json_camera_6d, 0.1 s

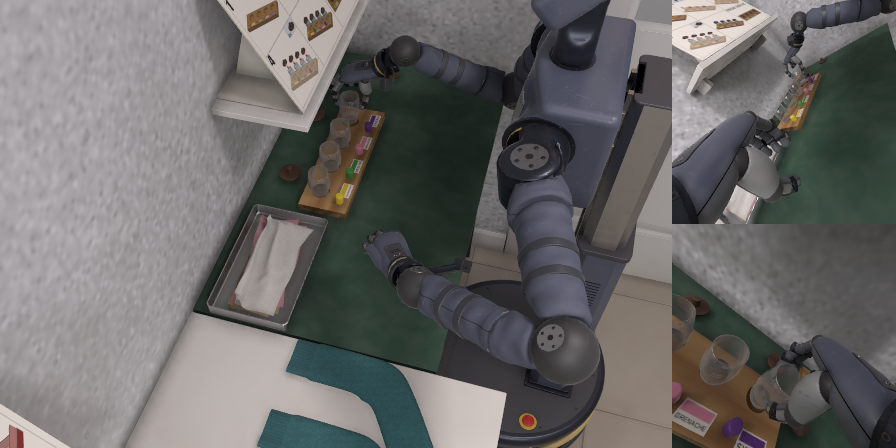R 35 -316 1866, -12 57 81, -96 -28 5, 45, tips 15 16 124, 24 75 125, 6 76 125, -10 43 56, -22 42 51. L 112 74 1477, -6 32 95, 31 91 -29, 40, tips 15 -19 124, 21 -74 125, 4 -74 126, -13 -75 122, -28 -77 110. Base. Camera 1372, -5 -61 -79
{"right": {"position": [0.035, -0.316, 1.866], "rotation": [-0.257, 0.770, -0.585, -0.958, -0.281, 0.051], "gripper": 0.045, "thumb": [0.015, 0.016, 0.124], "index": [0.024, 0.075, 0.125], "middle": [0.006, 0.076, 0.125], "ring": [-0.010, 0.043, 0.056], "little": [-0.022, 0.042, 0.051]}, "left": {"position": [0.112, 0.074, 1.477], "rotation": [0.950, -0.273, 0.154, 0.307, 0.908, -0.286], "gripper": 0.040, "thumb": [0.015, -0.019, 0.124], "index": [0.021, -0.074, 0.125], "middle": [0.004, -0.074, 0.126], "ring": [-0.013, -0.075, 0.122], "little": [-0.028, -0.077, 0.110]}, "base": [0.000, 0.000, 0.000]}

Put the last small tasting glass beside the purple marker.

{"right": {"position": [0.035, -0.315, 1.867], "rotation": [-0.257, 0.769, -0.585, -0.958, -0.281, 0.051], "gripper": 0.030, "thumb": [0.016, 0.030, 0.122], "index": [0.023, 0.068, 0.124], "middle": [0.006, 0.069, 0.124], "ring": [-0.010, 0.042, 0.056], "little": [-0.021, 0.042, 0.050]}, "left": {"position": [0.112, 0.074, 1.477], "rotation": [0.950, -0.273, 0.155, 0.307, 0.908, -0.286], "gripper": 0.040, "thumb": [0.015, -0.020, 0.124], "index": [0.021, -0.074, 0.125], "middle": [0.004, -0.074, 0.125], "ring": [-0.013, -0.075, 0.122], "little": [-0.027, -0.076, 0.109]}, "base": [0.000, 0.000, 0.000]}
